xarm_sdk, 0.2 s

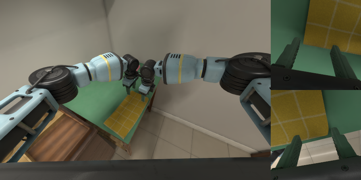R 542 -73 44, -2 0 -100, 85 -52 -2, 55. L 599 19 45, -1 1 -100, -85 53 1, 57. Base. Camera 192 -2 510, 66 -1 -75, -2 -100 0
right.set_servo_cartesian([542.0, -73.4, 44.0, -179.1, 0.7, 58.5])
right.set_gripper_position(427)
left.set_servo_cartesian([598.7, 18.8, 44.6, 179.2, -0.2, -121.7])
left.set_gripper_position(439)
base.move(0.0, 0.0, 0.0)

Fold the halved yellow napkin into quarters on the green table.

right.set_servo_cartesian([547.9, -75.6, 24.0, -178.8, 0.3, 58.5])
right.set_gripper_position(450)
left.set_servo_cartesian([604.6, 14.7, 24.6, 179.2, -0.2, -122.2])
base.move(0.0, -0.3, 0.0)
